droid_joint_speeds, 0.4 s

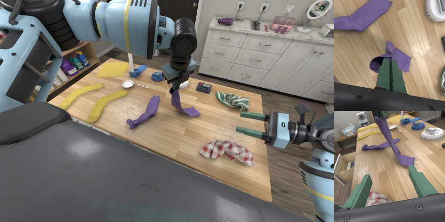R joints 37 27 -7 109 -88 79 -48, 463 -142 1016, 16 92 -34, 98 -18 -2, 68. L joints 127 28 -108 99 94 -80 -59, 516 139 1054, 19 10 -98, 78 -62 9, 2. Torso joints 473. Base. Head 22 52. Camera 138 28 1386, 57 23 -79, 38 -93 0

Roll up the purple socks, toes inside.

[0.01, 0.00, 0.00, 0.01, 0.00, 0.00, 0.01, 0.38, 0.13, -0.34, 0.09, -0.50, 0.04, -0.23, -0.63, 0.99, -0.002, 0.000, 0.000, 0.000, 0.00, 0.00]
